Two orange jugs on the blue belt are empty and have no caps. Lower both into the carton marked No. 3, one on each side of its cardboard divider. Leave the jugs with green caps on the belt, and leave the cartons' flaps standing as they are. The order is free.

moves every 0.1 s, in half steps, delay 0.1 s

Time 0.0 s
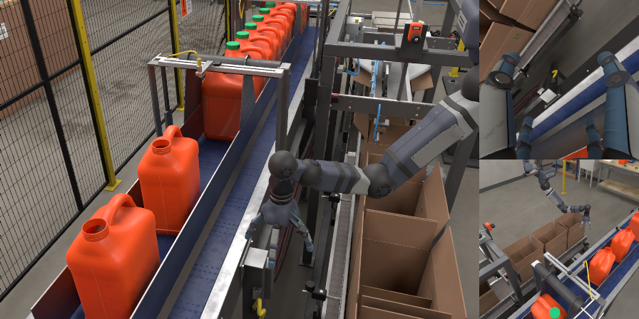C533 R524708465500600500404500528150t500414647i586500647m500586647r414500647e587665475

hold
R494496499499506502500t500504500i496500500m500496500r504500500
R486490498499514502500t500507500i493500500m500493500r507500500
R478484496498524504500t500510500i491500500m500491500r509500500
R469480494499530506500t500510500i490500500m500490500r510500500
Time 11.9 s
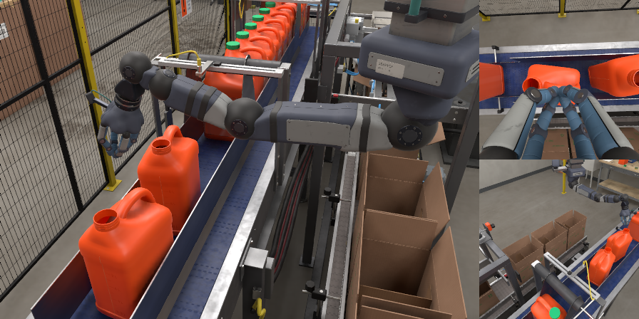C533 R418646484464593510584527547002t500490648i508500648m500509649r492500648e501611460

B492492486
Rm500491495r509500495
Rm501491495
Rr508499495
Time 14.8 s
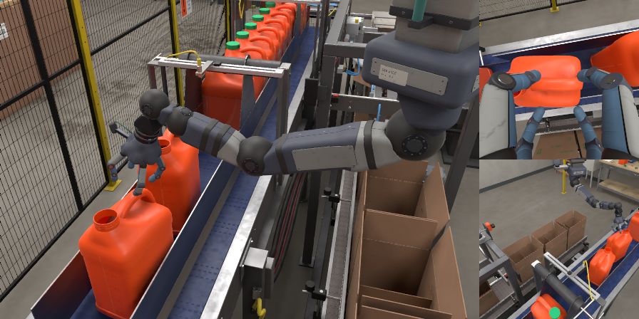C533 R427668486465593513589529535083t500451647i549500647m500549647r451500646e508633456

R491540500
R491552500
R490556502
R492556503
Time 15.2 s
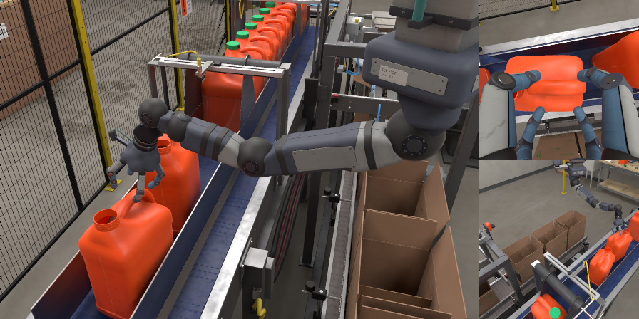C533 R425675486465593513589529535083t500451647i549500647m500549647r451500646e508634456

R493548501
R496528500
hold
R499502502
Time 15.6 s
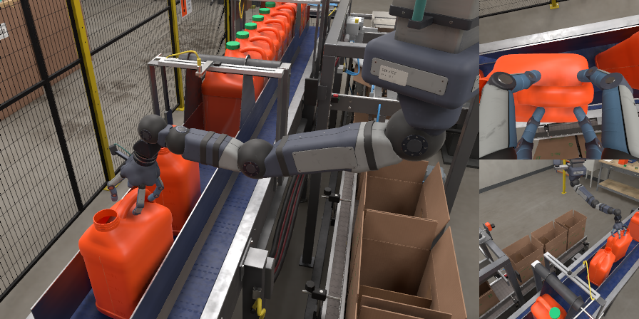C533 R424685486465593512589529535083t500451647i549500647m500549647r452500646e508635456

hold
hold
Rt500502500i498500500m500498500r501500501
Rt500505500i495500500m500495500r505500501
Rt500505500i495500500m500495500r505500500
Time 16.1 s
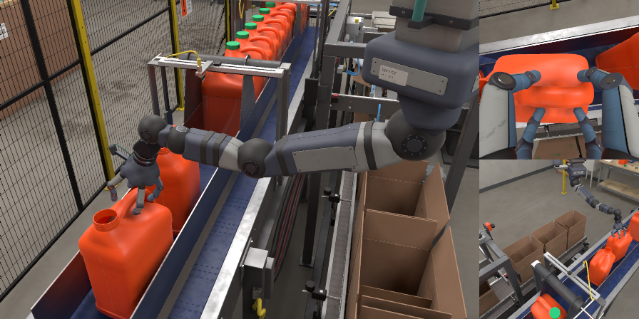C533 R423685486465593512589529535082t500451647i549500647m500549647r452500646e508634456

Rt500505500i495500500m500495500r505500500
Rt500505500i495500500m500495500r505500500
Rt500505500i495500500m500495500r505500500
Rt500505500i495500500m500495500r505500500
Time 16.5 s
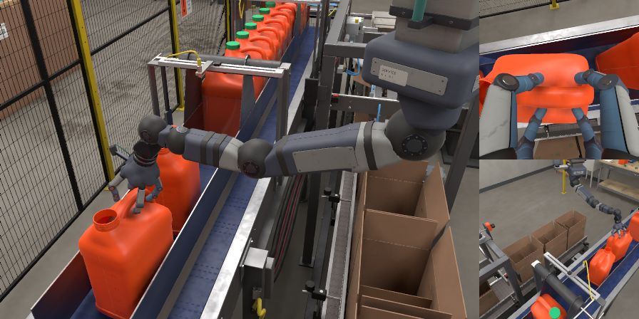C533 R423686486465593512589529535070t500457647i543500647m500543647r458500647e508635456

Rt500505500i495500500m500495500r505500500
Rt500505500i495500500m500495500r505500500
Rt500505500i495500500m500495500r505500500
Rt500505500i495500500m500495500r505499500
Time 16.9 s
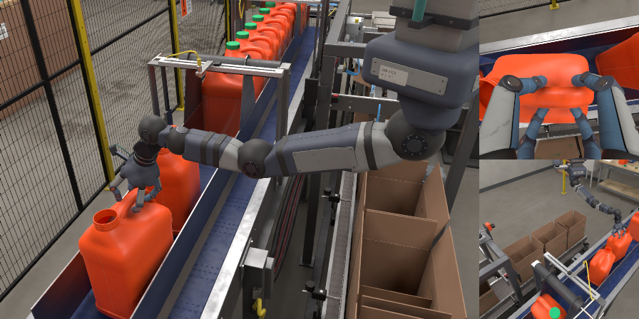C533 R424686486465593513589529535057t500464647i537500647m500537647r463501647e508635456

Rt500505500i495500500m500495500r506499500
Rt500500499i495500500m500495500r506499500
Ri499500500m500495500r507499500
Rt500499500m500494500r508499499
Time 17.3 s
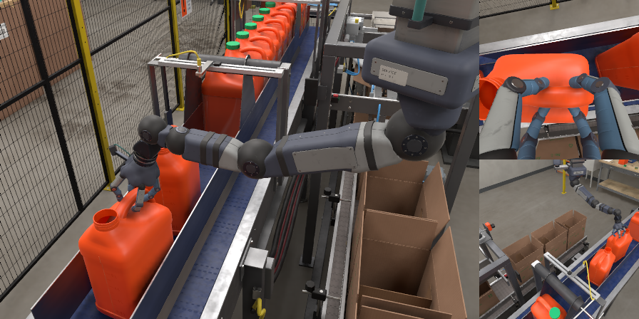C533 R423686486465593513589529535049t500467647i533500647m500532647r466501648e508635456

Rm500500499r508499498
Rr508499498
Rr508498499
hold
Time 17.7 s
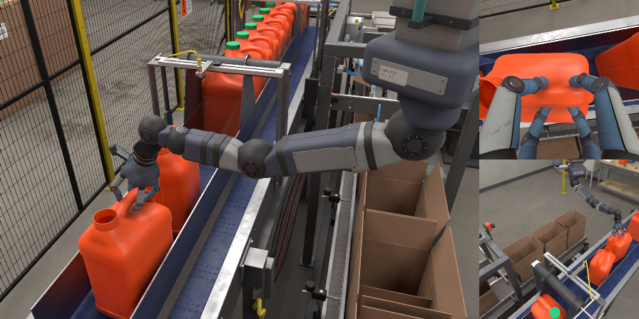C533 R423686486465593513589529535049t500465647i534499647m500531646r470502648e508635456

Rr508498499
Rr509498498
Rm500501500r509498498
Rr509498498
Rt500503499i497501499m500499500r506497498
Rt500513495i482501493m500485495r520497491
Rt500523490i467501484m500471486r534497481
Rt500529486i460501478m500465480r542496472
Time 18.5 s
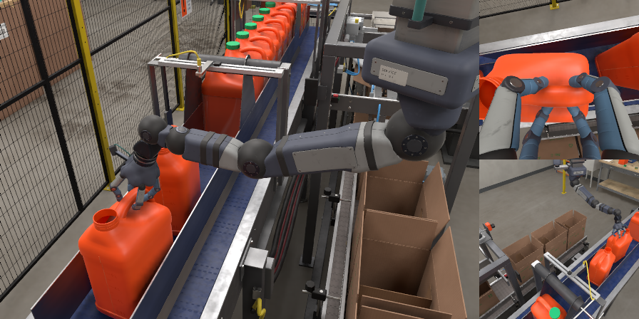C533 R423686486465593513589529535046t500467647i532499647m500529645r473503648e508635456

R500498500i466504481m503467481r541494473
Rt500524488i470509483m506470483r539489474
Ri470511483r535486476
R499496502i470512483r535484477
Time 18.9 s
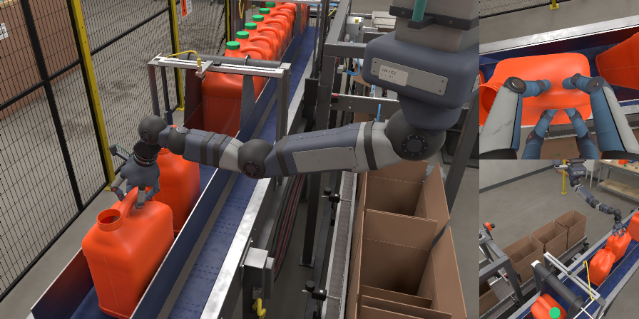C533 R424686486465593513589529535036t500472645i525493644m496524644r479510645e508635456

R500494500
R500492500i470514483m507470483r535482476
R500486500
R499476502i470516483r535480476
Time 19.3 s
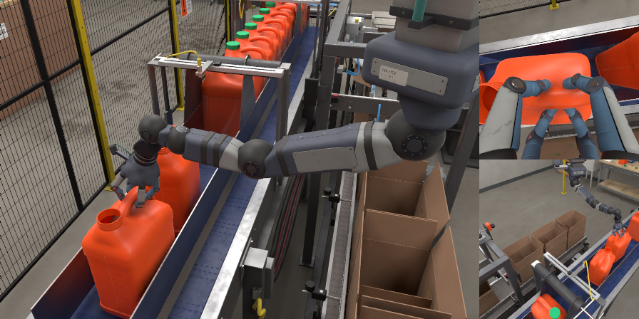C533 R424685486465593513589529535036t500471645i525493644m496524644r479509645e508635456

R497466501
R499464497i470518483m508471483r535478476
R499474497
Ri470519482m509471483r536477475
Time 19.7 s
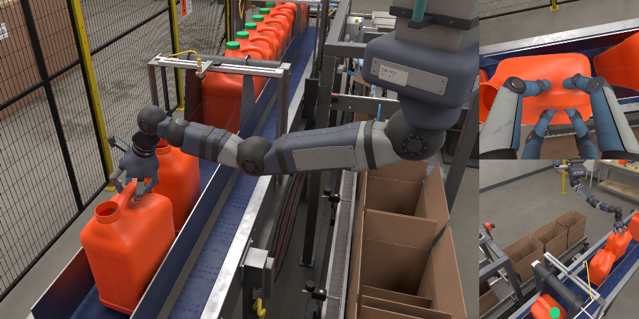C533 R424678486465593513589529535036t500471645i525494644m496524644r479509645e507633456

Ri470520482r536476474
hold
Ri470521482m510470483r536474474
hold
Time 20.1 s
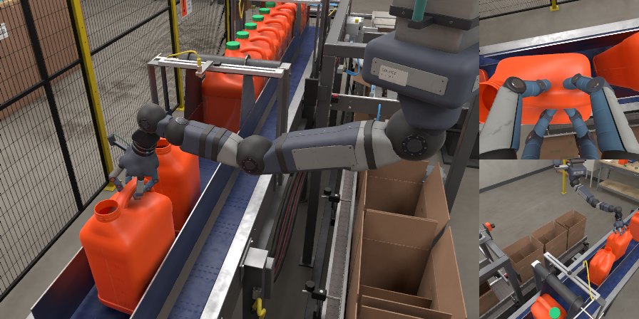C533 R424678487465593513589529535036t500471645i525494644m496524644r479509646e507632456

R497498496i470523481m511470482
hold
R498496495
hold
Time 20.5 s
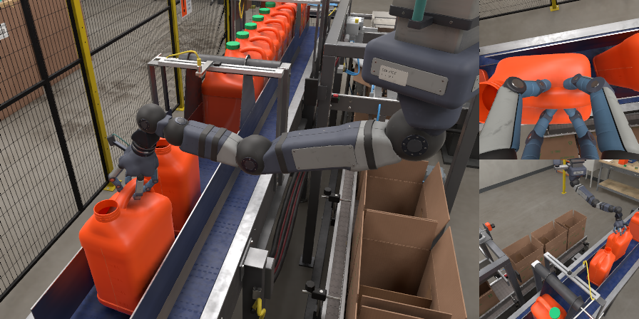C533 R423678486465593513589529535036t500471645i525495644m496524644r478509646e507632456

Rt499524488i470524481m512470482
hold
R499486497t499524488m513470482e495496491
R496464498e486476478
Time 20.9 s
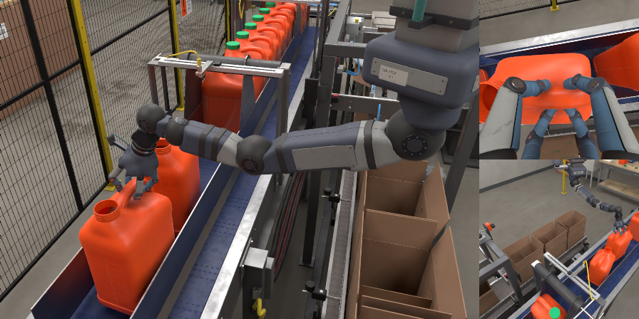C533 R424678486465593513589529535036t500471645i525495644m496524644r479509646e507632456

R497440496e473446472
R500422500t499524488m514470481
R500412500500500500500
R500406500
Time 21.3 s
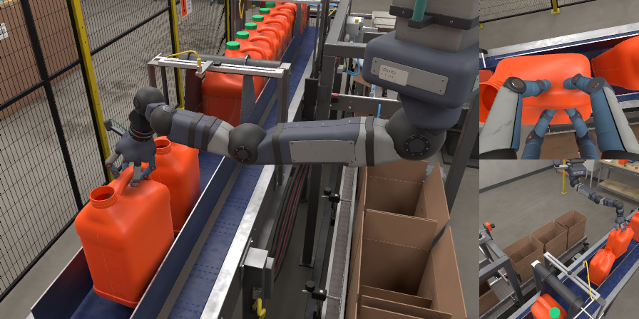C533 R423664486464593512589529535036t500471645i526494644m497524644r479509646e503622451

R500404500
R500404500t499524488m515469481
R503406499
R503406499
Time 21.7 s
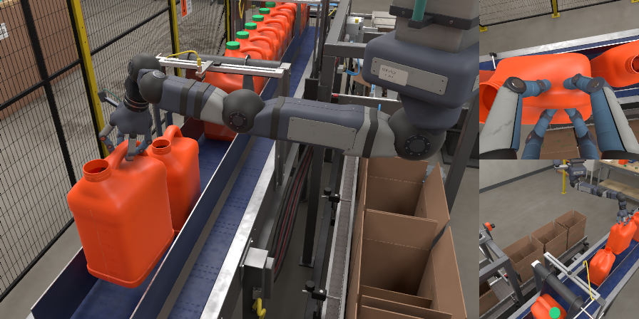C533 R423644486464593513589529536036t500471645i526494644m497524644r479509646e500601450

R500422500
R500460500t499524488m516469481
hold
R500498500
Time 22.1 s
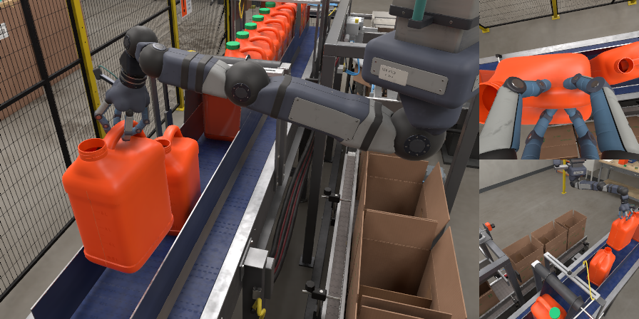C533 R423632486465593513589529536036t500471645i526494644m497524644r479509645e502586451

hold
Rt499524488m517469480 B501498498
Rt499524488 B503491491
Rt499524488 B506479482
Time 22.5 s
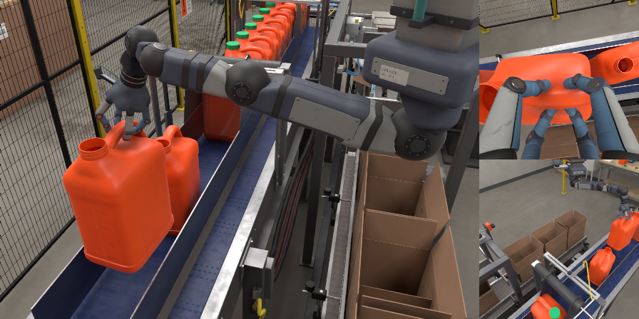C533 R424632486465593513589529535037t500471645i526494644m497524644r479509645e502586451

Rt499524488i469524480 B509467471
Rt499524487 B512457462
Rt499524487m517469479 B514449455
Rt499524487m518469479 B515444450
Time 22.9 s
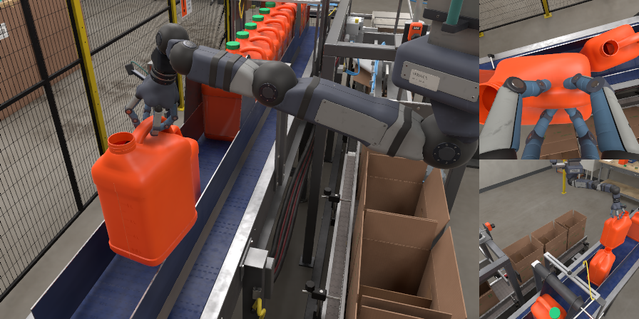C533 R444632493466593516592529526037t500471645i526494644m497524644r479509645e516586450

Rt499524488 B516440447
Rt499524488 B516439446
Rt499524488 B515440447
Rt499524488 B514443450
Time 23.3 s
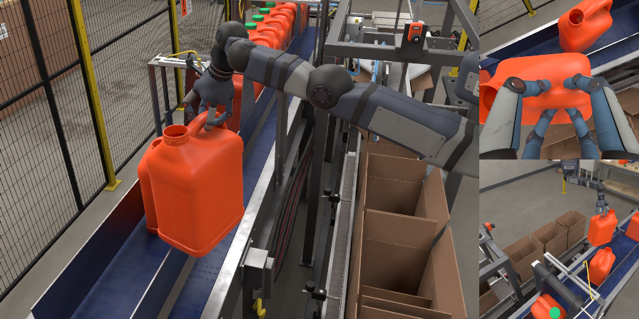C533 R479632499469593521595529511037t500471645i526494644m498524644r479509645e543587446

Rt499524488i468524480m518469479 B513449454
Rt499524488 B512457461
R499496502500500500500t499524488 B510466470
Rt499524488 B507477479
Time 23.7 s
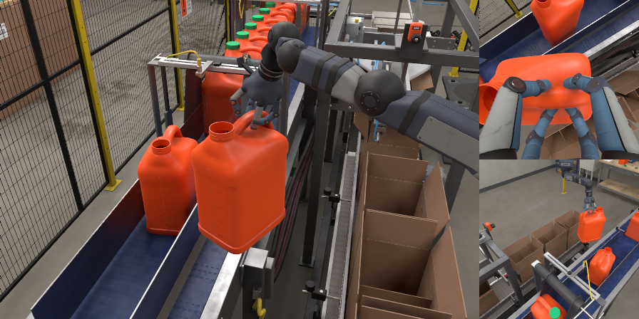C533 R508632500472593525596529498037t500471645i526494644m498524644r479509645e565587438

Rt498524488 B503489489
Rt498524488 B500499495
Rt498524488m518469479 B500507491
Rt498524488 B500513481
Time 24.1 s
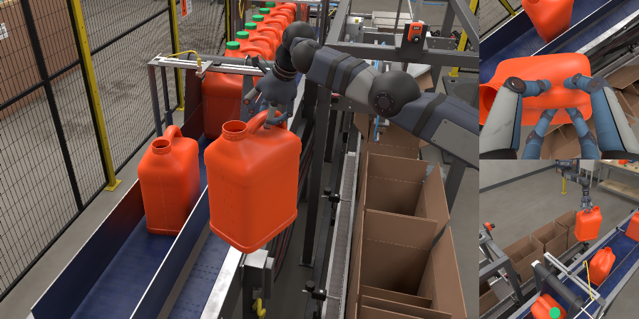C533 R515632501473593526596529495037t500471645i526494645m498524644r479509645e571586436

Rt498524487m519469478 B501518471
Rt498524487 B501523462
R500498500t498524487 B501529453
Rt498524488i467524479r534473475 B502534445
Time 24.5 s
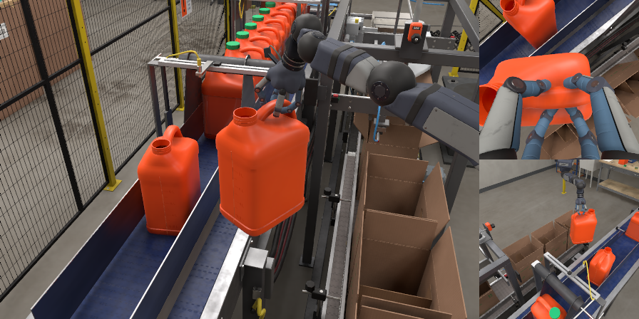C533 R524632521476593529595529486037t500471645i526494645m499524644r480510645e574586449

Rt498524487 B502538438
Rt498524487 B503541433
Rt498524487 B503544429
Rt498524487 B503547425
